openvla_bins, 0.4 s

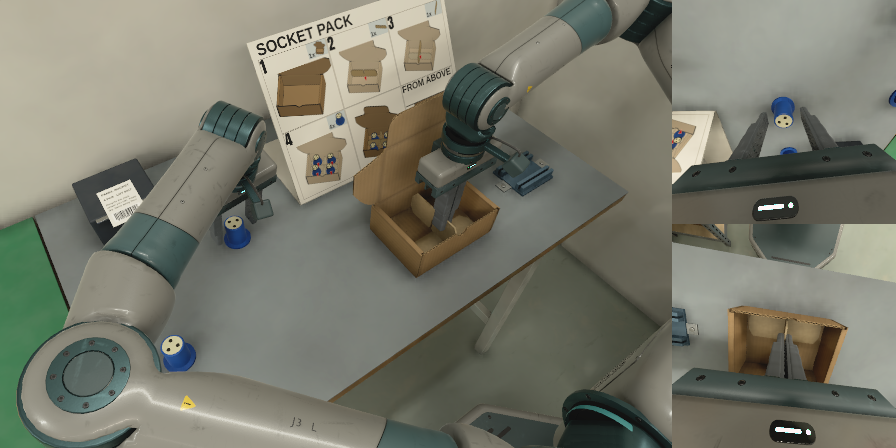R 185 -6 836, 0 63 78, -82 45 -36, 2. L -178 3 838, -18 45 87, -74 52 -42, 61. Base. Camera 694, 0 -63 -78

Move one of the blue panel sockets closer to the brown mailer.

128 128 128 128 128 128 32 128 128 128 128 128 128 45 128 128 128
